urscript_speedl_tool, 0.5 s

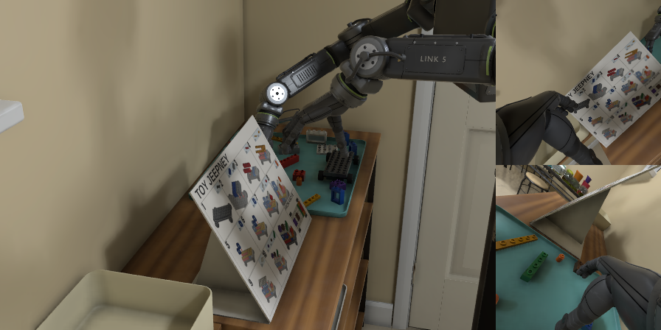R 29 730 1587, 0 100 0, -46 0 -89, 78, tips 13 -7 104, 20 82 105, 5 85 105, -8 34 55, -18 32 50. L 117 451 1064, 0 100 0, 95 0 -32, 81, tips 13 10 103, 18 -89 104, 3 -90 105, -11 -90 102, -24 -88 86. Base. Camera 1570, 0 41 91, 100 1 0

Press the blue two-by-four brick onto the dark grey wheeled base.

speedl(in_tool([-0.106, 0.032, 0.024, 0.01, 0.00, 0.25]), a=5) # right
rq_move(25) # right
set_thumb([0.000, 0.005, 0.001]) # right
set_index([0.000, -0.001, 0.001]) # right
set_middle([0.000, -0.004, 0.000]) # right
set_ring([0.000, 0.000, 0.002]) # right
set_little([0.002, 0.000, -0.001]) # right
speedl(in_tool([0.000, -0.001, 0.000, 0.00, 0.00, 0.00]), a=5) # left
rq_move(0) # left
set_thumb([0.000, 0.000, 0.000]) # left
set_index([0.000, 0.000, 0.000]) # left
set_middle([0.000, 0.000, 0.000]) # left
set_ring([0.000, 0.000, 0.000]) # left
set_little([0.000, 0.000, 0.000]) # left
set_base([0.000, 0.000, 0.000])
